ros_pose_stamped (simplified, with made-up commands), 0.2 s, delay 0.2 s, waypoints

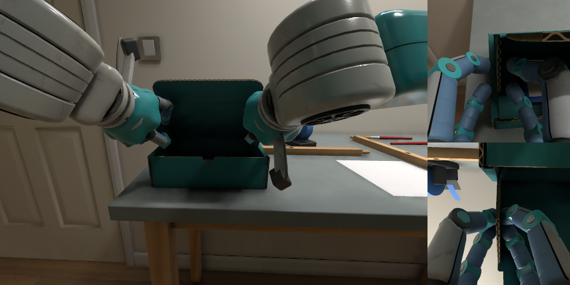R 509 -90 911, 92 -5 -39, 31 71 63, 1, tips 0 -7 122, 7 0 122, 0 7 122, -7 0 123. L 503 108 912, 91 -9 -41, 21 -74 64, 26, tips 0 20 123, 20 0 123, 0 -20 123, -20 0 123. Base. Head 0 16. Camera 172 0 979, 96 0 -28, 0 -100 0
right_pose: {position: {x: 0.5090, y: -0.0898, z: 0.9106}, orientation: {x: 0.329, y: 0.765, z: 0.192, w: 0.519}}
right_gripper: {position: 0.0013}
right_thumb: {thumb_x: 0.0000, thumb_y: -0.0072, thumb_z: 0.1220}
right_index: {index_x: 0.0070, index_y: 0.0000, index_z: 0.1224}
right_middle: {middle_x: 0.0000, middle_y: 0.0074, middle_z: 0.1225}
right_ring: {ring_x: -0.0072, ring_y: 0.0000, ring_z: 0.1225}
left_pose: {position: {x: 0.5034, y: 0.1078, z: 0.9119}, orientation: {x: 0.793, y: 0.278, z: 0.492, w: 0.230}}
left_gripper: {position: 0.0263}
left_thumb: {thumb_x: 0.0000, thumb_y: 0.0197, thumb_z: 0.1232}
left_index: {index_x: 0.0199, index_y: 0.0000, index_z: 0.1228}
left_middle: {middle_x: 0.0000, middle_y: -0.0200, middle_z: 0.1230}
left_ring: {ring_x: -0.0196, ring_y: 0.0000, ring_z: 0.1230}
base: {forward: 0.0000, left: 0.0000, turn_left: 0.000}
head: {pan: -0.001, tilt: 0.280}

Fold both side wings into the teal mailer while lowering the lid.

right_pose: {position: {x: 0.5085, y: -0.0891, z: 0.9115}, orientation: {x: 0.329, y: 0.765, z: 0.190, w: 0.521}}
right_gripper: {position: 0.0000}
right_thumb: {thumb_x: 0.0000, thumb_y: 0.0178, thumb_z: 0.1015}
right_index: {index_x: -0.0280, index_y: -0.0020, index_z: 0.0899}
right_middle: {middle_x: 0.0000, middle_y: -0.0275, middle_z: 0.0861}
right_ring: {ring_x: 0.0279, ring_y: -0.0020, ring_z: 0.0885}
left_pose: {position: {x: 0.4885, y: 0.1478, z: 0.9219}, orientation: {x: 0.847, y: 0.231, z: 0.398, w: 0.267}}
left_gripper: {position: 0.0291}
left_thumb: {thumb_x: 0.0000, thumb_y: 0.0217, thumb_z: 0.1233}
left_index: {index_x: 0.0220, index_y: 0.0000, index_z: 0.1228}
left_middle: {middle_x: 0.0000, middle_y: -0.0216, middle_z: 0.1230}
left_ring: {ring_x: -0.0216, ring_y: 0.0000, ring_z: 0.1230}
